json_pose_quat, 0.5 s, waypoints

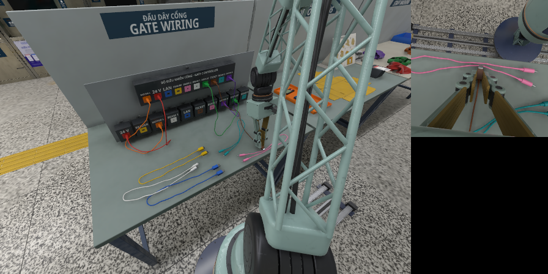R 408 -362 28, -29 0 -96, 0 100 0, 15. Base. Head -29 44. Camera 52 170 630, 62 -35 -70, -48 -88 0
{"arm": {"position": [0.408, -0.362, 0.028], "rotation": [0.148, -0.002, -0.989, 0.001], "gripper": 0.015}, "base": [0.000, 0.000, 0.000], "head": [-0.505, 0.776]}

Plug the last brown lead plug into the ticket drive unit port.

{"arm": {"position": [0.411, -0.361, 0.059], "rotation": [0.148, 0.024, -0.989, 0.005], "gripper": 0.000}}
